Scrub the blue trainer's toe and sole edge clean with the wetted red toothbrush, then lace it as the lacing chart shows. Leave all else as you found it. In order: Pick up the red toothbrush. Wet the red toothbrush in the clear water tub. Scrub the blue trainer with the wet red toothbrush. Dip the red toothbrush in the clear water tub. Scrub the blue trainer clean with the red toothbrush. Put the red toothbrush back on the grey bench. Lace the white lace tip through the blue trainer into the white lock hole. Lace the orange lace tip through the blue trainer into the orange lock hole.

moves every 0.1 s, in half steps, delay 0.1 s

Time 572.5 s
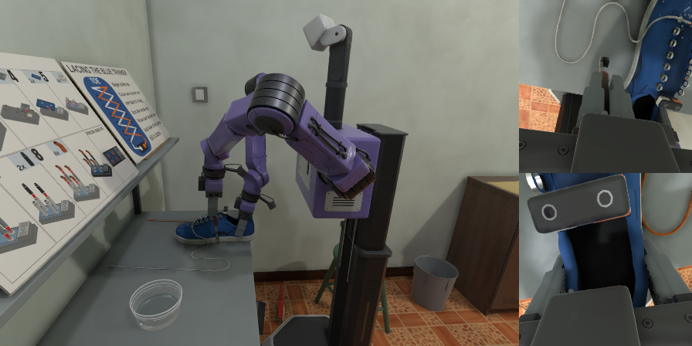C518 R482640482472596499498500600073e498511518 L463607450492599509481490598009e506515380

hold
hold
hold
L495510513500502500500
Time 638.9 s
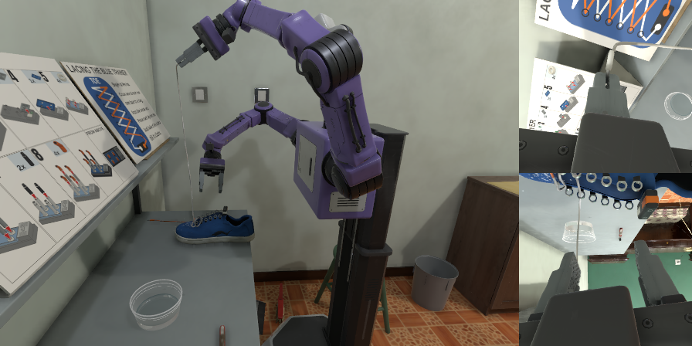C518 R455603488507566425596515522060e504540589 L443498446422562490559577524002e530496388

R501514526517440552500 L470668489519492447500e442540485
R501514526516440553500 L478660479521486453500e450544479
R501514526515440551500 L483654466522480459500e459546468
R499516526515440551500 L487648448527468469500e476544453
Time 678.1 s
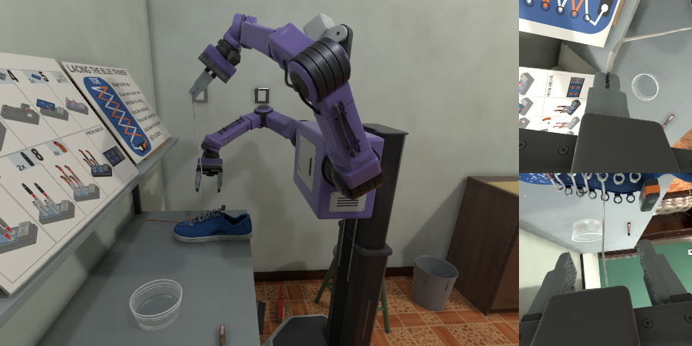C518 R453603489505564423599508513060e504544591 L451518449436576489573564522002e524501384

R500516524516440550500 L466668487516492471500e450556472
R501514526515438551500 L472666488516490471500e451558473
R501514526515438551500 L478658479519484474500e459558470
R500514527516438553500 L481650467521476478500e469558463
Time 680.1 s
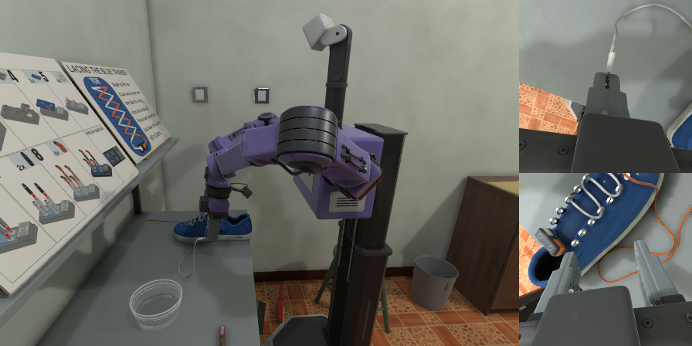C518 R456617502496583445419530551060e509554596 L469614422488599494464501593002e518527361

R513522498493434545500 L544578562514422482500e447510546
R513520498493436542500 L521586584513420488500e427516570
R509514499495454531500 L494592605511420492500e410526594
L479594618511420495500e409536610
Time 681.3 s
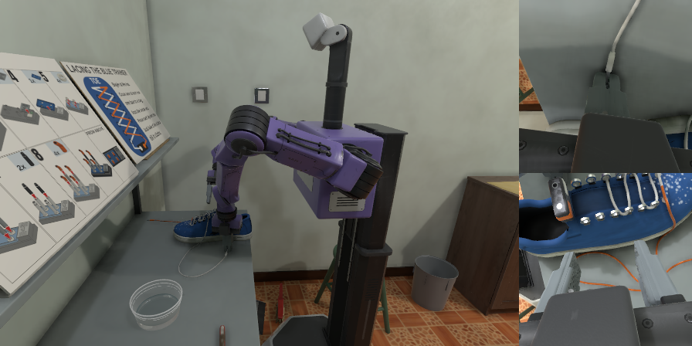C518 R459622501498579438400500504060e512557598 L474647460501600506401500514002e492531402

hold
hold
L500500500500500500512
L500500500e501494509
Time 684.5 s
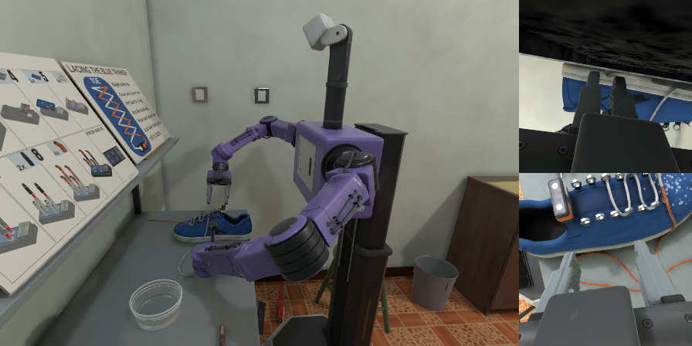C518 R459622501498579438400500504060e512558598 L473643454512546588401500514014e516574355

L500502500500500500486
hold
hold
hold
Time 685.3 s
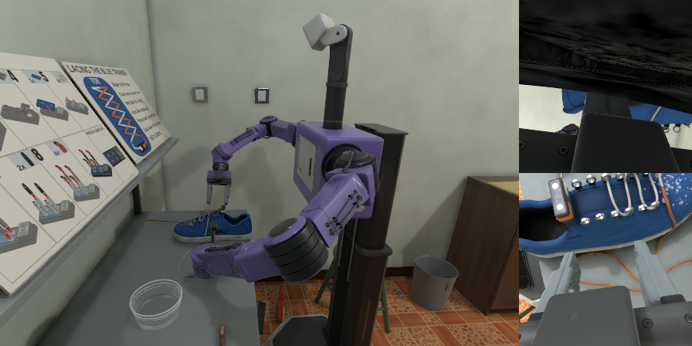C518 R459622501498579438400500504060e512558598 L473644454512546588401500514004e516574355

hold
L500502500
hold
hold
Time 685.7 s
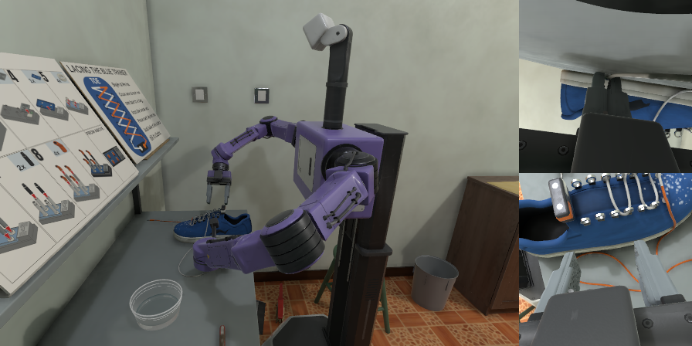C518 R459622501498579438400500504060e512558598 L473644454511552584401500514004e514571355

L500478500497500500500
L497452502
L481422511496502501500e495452496
L468408521493502500500e485446506
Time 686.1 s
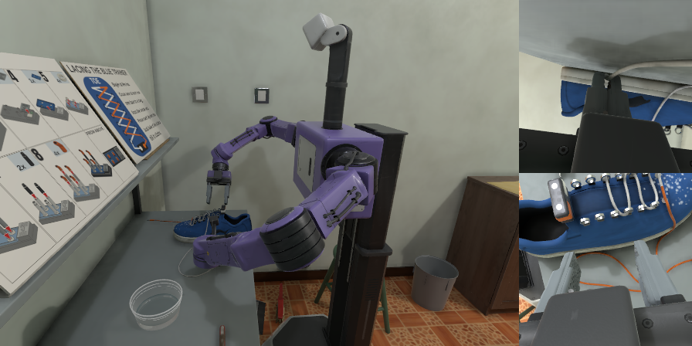C518 R458622501498579438400500504060e512558598 L472641455511553584401500513004e514568355

L452398529491502501500
L446396534491504501500
L448404540493504500500
L454418545493502497500
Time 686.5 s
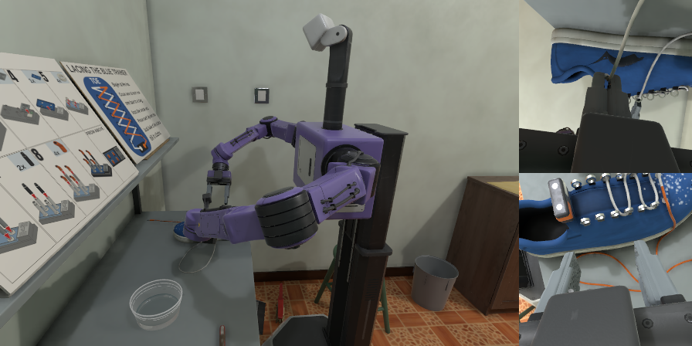C518 R459622501498579438400500504060e512558598 L466625459512557581401500515004e510558357

L465444554492500496500
L474468563493498493500e459476552
L483488569493498493500e460486554
L488500573494498492500e459492559
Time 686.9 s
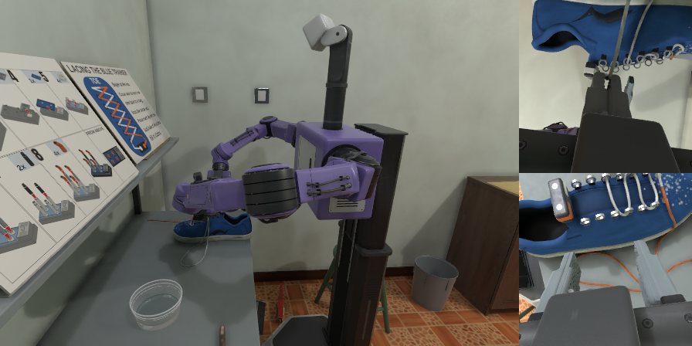C518 R459622501498579439400500504060e512558598 L459614467514560578401503516004e503551365

L491506573494498492500e459494564
L494510571494498492500e462498564
L496508550495498494500e475498545
L499504526e487500524
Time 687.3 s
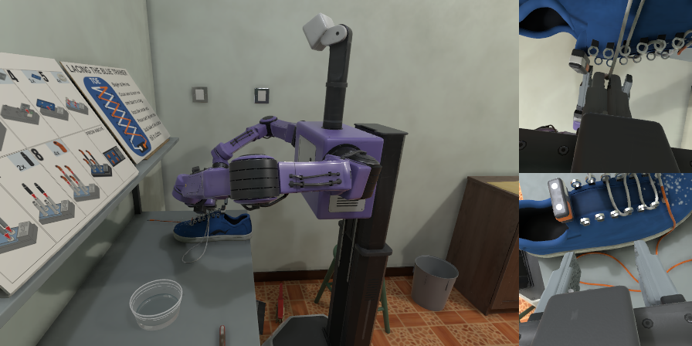C518 R459622501498579438400500504060e512558598 L457614480517563576401509515004e496550376

Le496500508
hold
hold
hold
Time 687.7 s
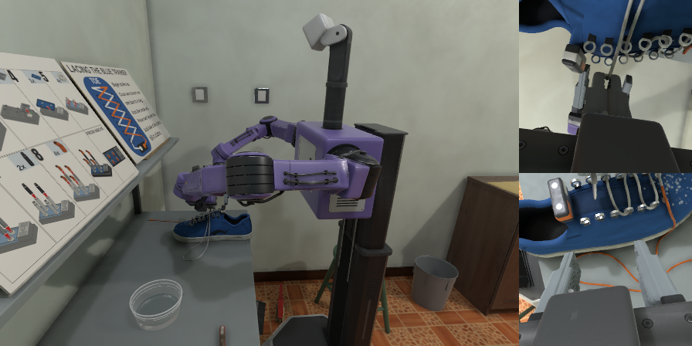C518 R459622501498579438400500504060e512558598 L457615483517563576402511514004e495550379

R500500500500500500460 L501508504498498501500
R500500500500500500460 L501516504
R500500500500500500462 L502522506500498500500
L500524507
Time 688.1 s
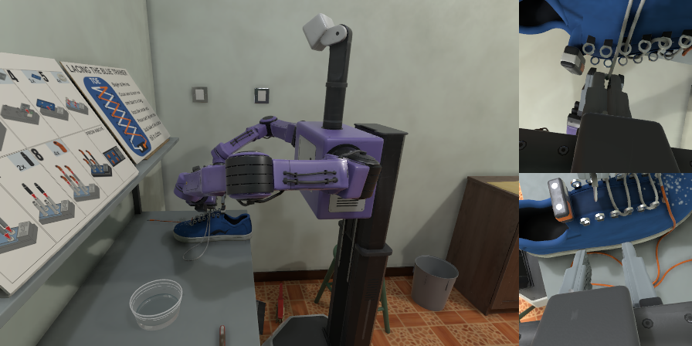C518 R459622501498579438400500504021e512558598 L457616483517564575401510513004e494550379

R500500500 L500520507
R502500499503500500500 L500514507
R503504493513502498500 L500508507
R503508488528506497500 L503506510
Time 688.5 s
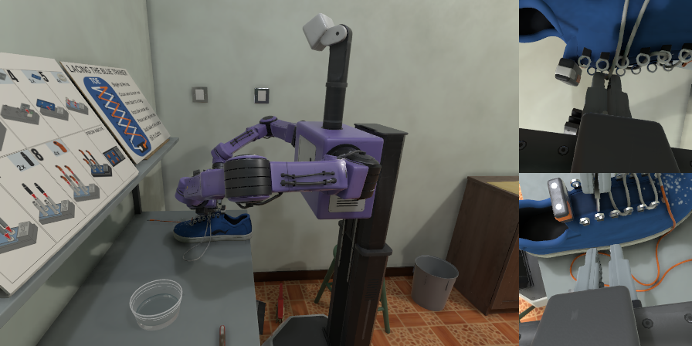C518 R458622501498579439400500504012e512558598 L457619485517563576401511513004e493552381

R503510483536510496500 L504504512
R500510483539510496500e443476462 L503504515
R500508486533508498500 L502504513e497502507
R500508486526506499500e456482463 L502504513e496506508
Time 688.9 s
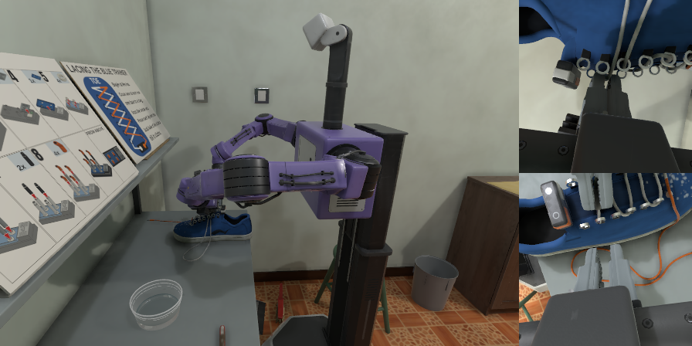C518 R459623499497589454400501508012e505554593 L457620487517563576401511513004e493552382

R501508487517504500500 L502504513e497506507
R500506486510502500500 L502500513e497502507
R500506486 L501500509e496504508
R500508486 L503502508
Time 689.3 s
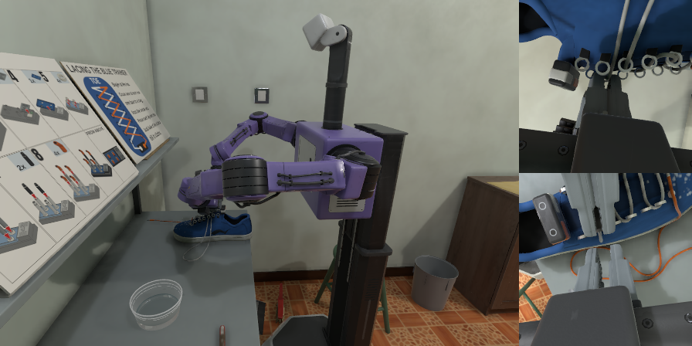C518 R459625497496594465401500511012e498551588 L458621489517563576401510513004e492553384

hold
L500500503
hold
R500500500500500500488
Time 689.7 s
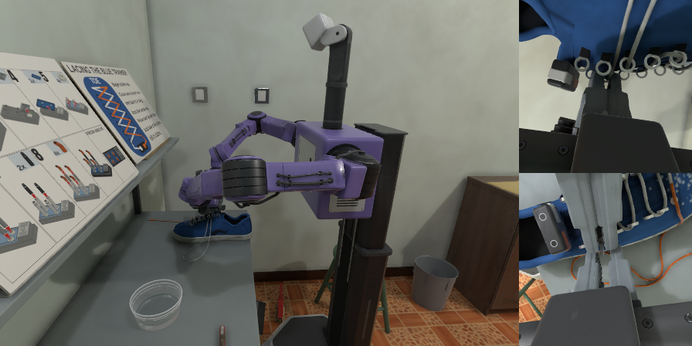C518 R459626495496594466401500511012e497551586 L458621490516563576401510513004e492553384

hold
hold
hold
L502500499500500500510
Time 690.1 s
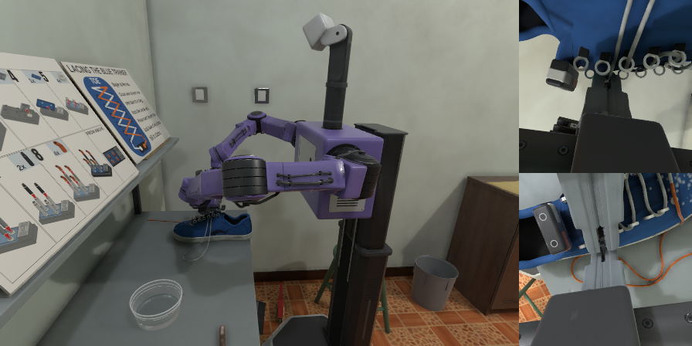C518 R459626495497594466401500511002e497551586 L458621490516563576401510512004e492553384

L502500499500500500508
hold
hold
R501500504
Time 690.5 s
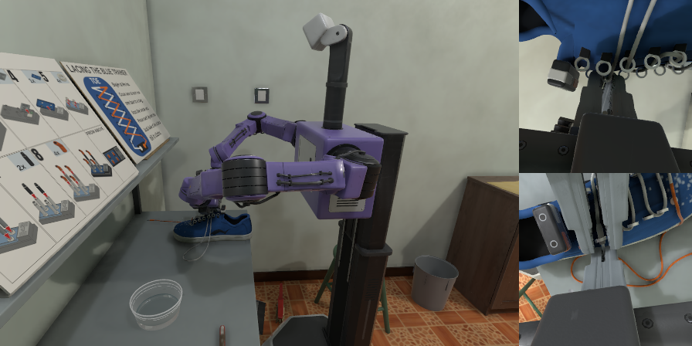C518 R459626495496594466401500511002e496551586 L458621490516563576401510512012e492553384

R503502510
R502504520
R504506529
R505508538
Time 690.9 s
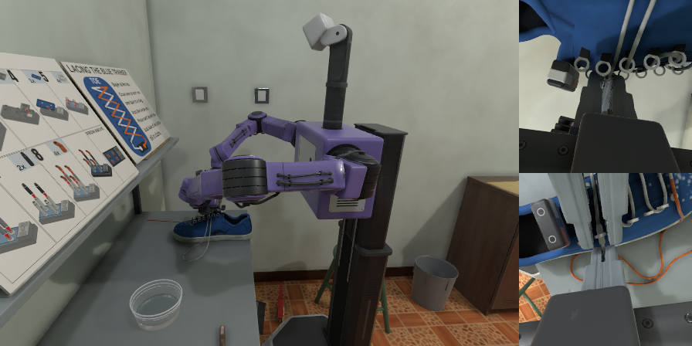C518 R459626496496594466401500511002e498551587 L458621490516563576401510512012e492553384

R507510544
R507512551
R506514557
R506500560503500500500
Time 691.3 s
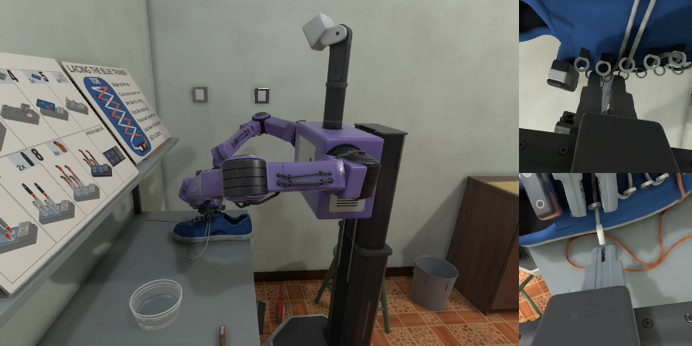C518 R460628503496594466401500511002e503553592 L458621490516563576401510512012e492553384

R505478558505502504500
R499440550512502506500
R490404537523504511500e523478511
R482374523529504516500e503462498 L499488498
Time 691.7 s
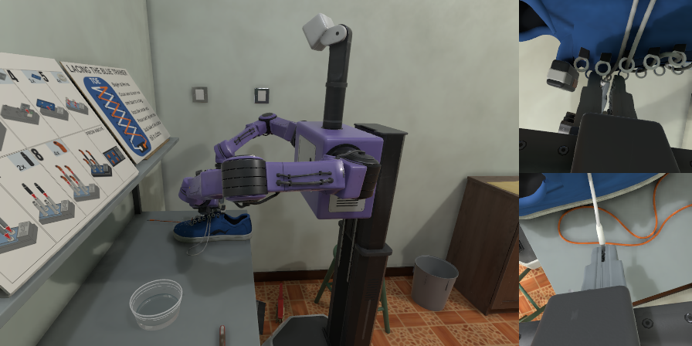C518 R460625513494594468401498512002e511554597 L458621490516563576401510512012e492553384

R479360515531506519500e492452489 L497468492
R483354510527506520500e490450485 L493448487
R486352505521506522500 L492440486
R490350503516506523500 L492440481500496503500
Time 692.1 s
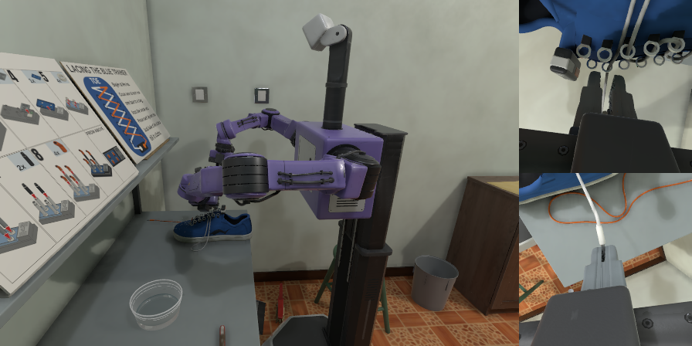C518 R457603517484597484402486513002e512547597 L457617489516563576401510512012e493551383

R493350500513504525500 L487442472502490506500
R494350499513504525500 L484448457503482510540
R494350499513504525500 L481452442506474515540
R494348499513506525500 L483462446506474515540
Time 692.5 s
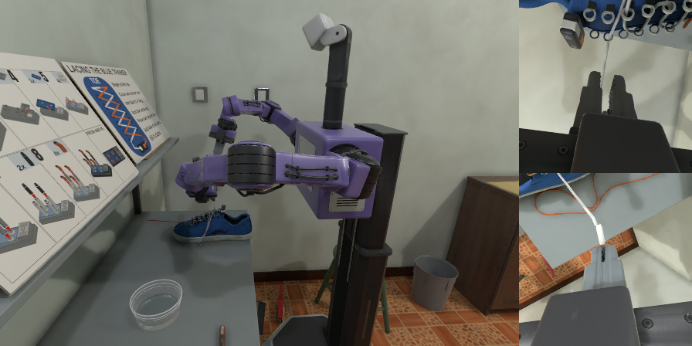C518 R455578517469595492405471514002e512538594 L455607485510563577401507507012e496544378

R494348499511506526500e505438472 L489478464505482511540
R496350498510506525500e505438469 L495492486501492504540
R496354501510504525500e508438467 L499500498500498500512
R494364502511504522500e511440467
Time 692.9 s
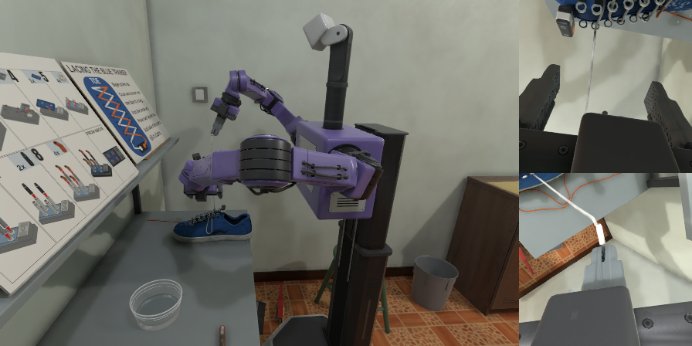C518 R455552517456590500411456514002e513527590 L453602477497561579400500495092e502540371

R495380503508504519500e511450470 L500500500500500500500
R499402506
R500424507502502506500
R500448510
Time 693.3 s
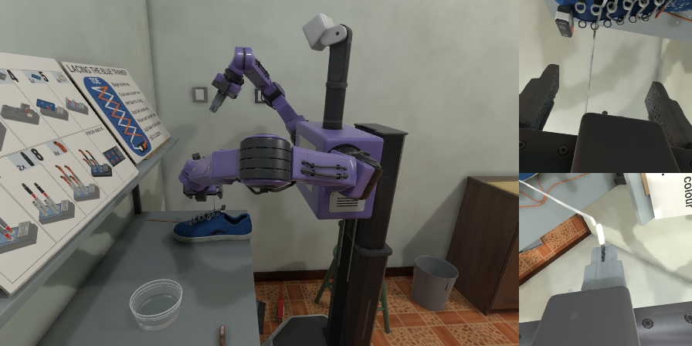C518 R454531517446584506417446514002e515518585 L453602477497561579400500495094e502540371

R499472508
hold
hold
hold
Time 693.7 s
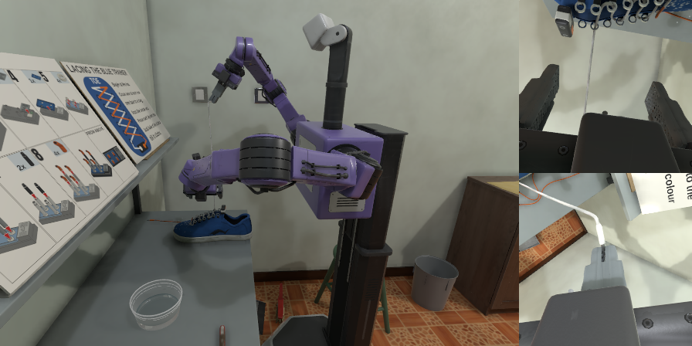C518 R454524519446584506417445514002e516515583 L453602477497562579400500495094e502540371

hold
hold
R500500500
hold
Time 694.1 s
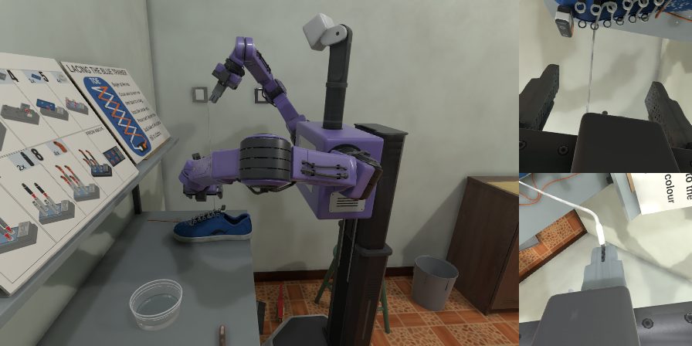C518 R454524519446584506417445514002e516515583 L453602477497562579400500495094e502540371

hold
hold
R493556500497502490500 L501504492493520517466
R487610499493506480500 L503510483487540534500e496516498
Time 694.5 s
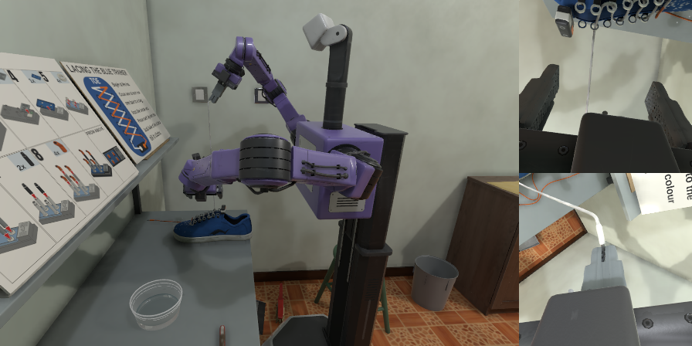C518 R454524519446584506417445514002e516515583 L453602477497562579400500495094e502540371

R481656501491510470500e469552522 L504514478484556546500
R480666502488512467500e466558522 L500516476481560548500
R480668502488512467500e466560517 L501516474482562550500
R482664503488512469500 L501514474480562551500
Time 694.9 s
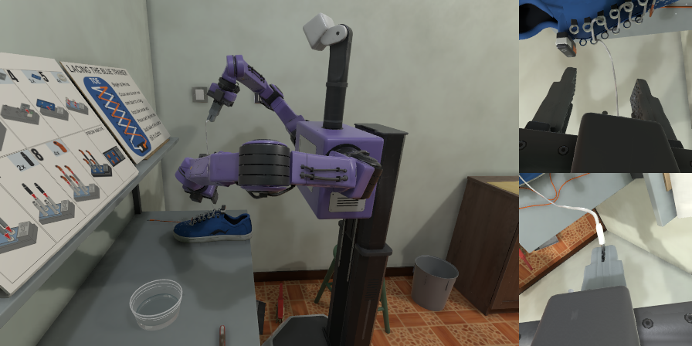C518 R451546519458591505411458520002e512522586 L453604474503568573405479523060e501542370

R487656512487518472500 L504514475482562550500
R489646523487526475500 L503512473482560550500
R492632540486540481500 L501514474482560550500
R495620555485550486500e514560534 L501514474482560550500e500502500
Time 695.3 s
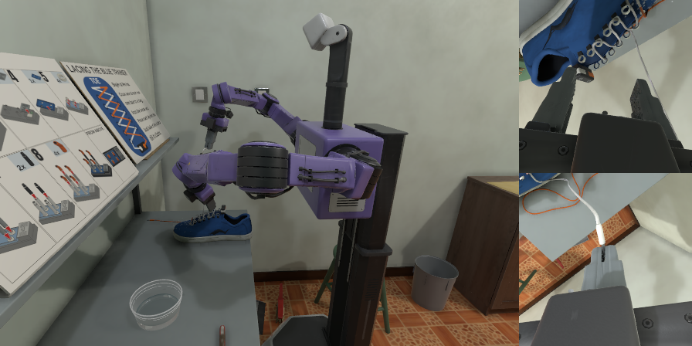C518 R448573520475597501408476532002e508531589 L454607470506577564430458557060e501543371

R500606572486562491500 L502514479483560549500e500506497
R503598584485570493500 L504514482485560550500e503508493
R510590586487576495500 L505516487487562551500
R517584579487578495500 L506516488489562550500
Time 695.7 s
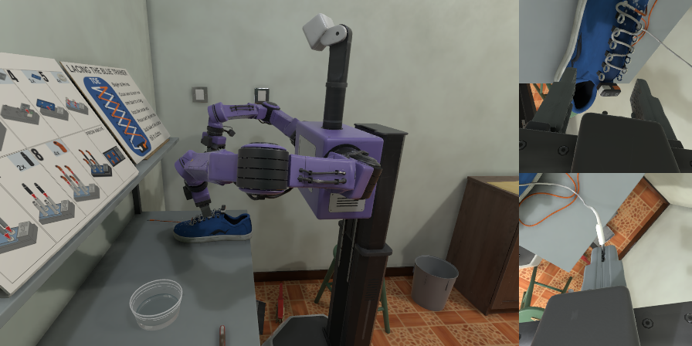C518 R447592531482598500423486562002e512542595 L454609466503584554469449580060e501543370

R529580561490580493500 L509516491493562549500
R540576542493580493500 L510516493495562548500
R557572521494580492500 L513518498498564548500e509530479
R570566504494580492500 L514520502499564547500
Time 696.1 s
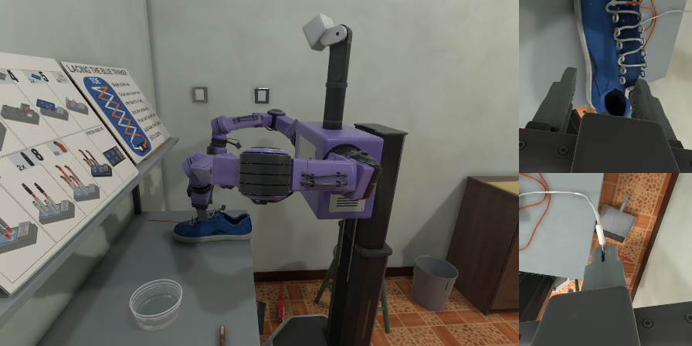C518 R451607543486599500460494591002e520550601 L455612464496587550516451586060e502545368

R579564493493580490500 L516520506501566546500
R582564488493580490500 L517520507503566545500
R583564485493578490500 L519520509504566546500e512538479
R582564483493578490500 L521520509504566546500e512542482
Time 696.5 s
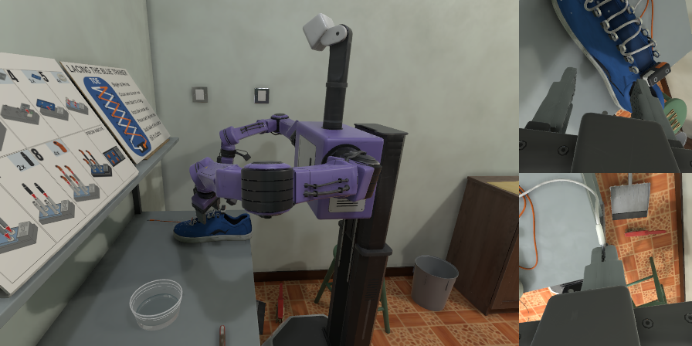C518 R464618543491600502506498600002e526555603 L457615465492585552559462571060e503551365

R575562478493580490500 L521520509504566546500e512544482
R565562471493580490500 L521520509504568546500
R543560457493580490500 L521520509504568546500
R520560442493580490500 L521520509503564542500
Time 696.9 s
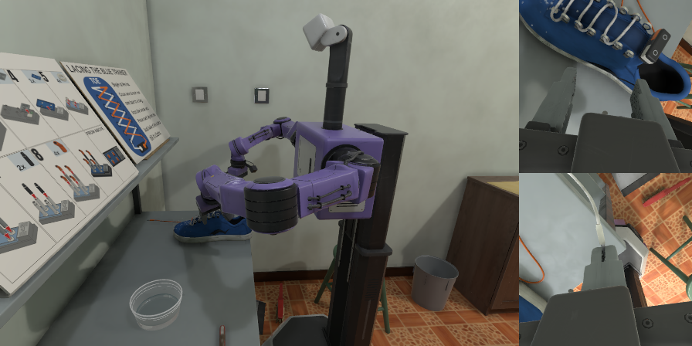C518 R477629540498600501550501586002e529559604 L461619467491581557590481540060e505558363

R498558425493580493500e404468466 L513514508504544529500
R484558416491578494500e391470450
R481552412490570497500 L502502499
R483544418492562499500
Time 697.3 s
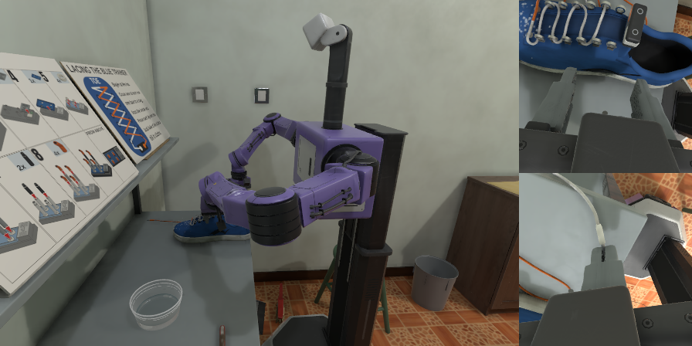C518 R479639529503600498584499554002e515554599 L464621468493579561599499512060e506562361

R495532425494546499500 L502498499500500500500
R504522430494532499500e415432413
R503512453498520501500e431406414
R497504482e459420436 L500500500
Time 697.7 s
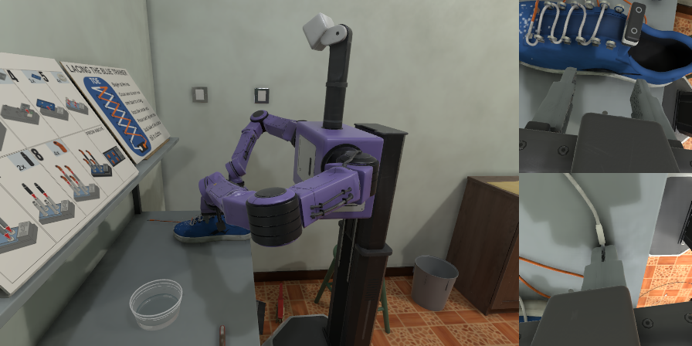C518 R478646515503600493596499527002e499549588 L464621468493579561599500512060e506562361

R496500498e488462477
Re497488492
hold
hold
